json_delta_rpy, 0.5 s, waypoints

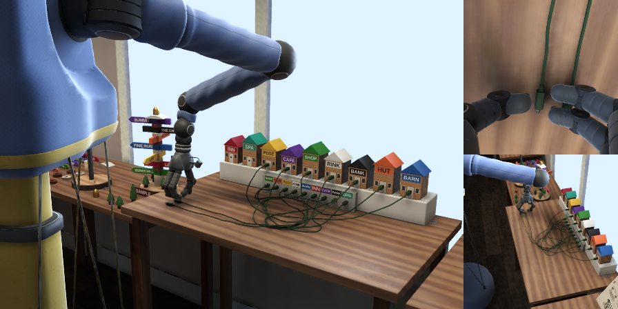R 645 -155 24, -8 6 -99, -95 30 10, 20, tips 0 -22 159, 15 21 160, -15 21 160. Base. Camera -1038 -843 649, 93 27 -25, 28 -96 0

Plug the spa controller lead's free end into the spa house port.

{"arm": {"position": {"x": -1.4, "y": -0.4, "z": -20.0}, "rotation": {"roll": -0.1, "pitch": -0.3, "yaw": -2.2}, "thumb": {"thumb_x": 0.0, "thumb_y": 0.2, "thumb_z": 0.0}, "index": {"index_x": 0.0, "index_y": -0.2, "index_z": -0.1}, "middle": {"middle_x": 0.0, "middle_y": 0.6, "middle_z": 0.9}}}
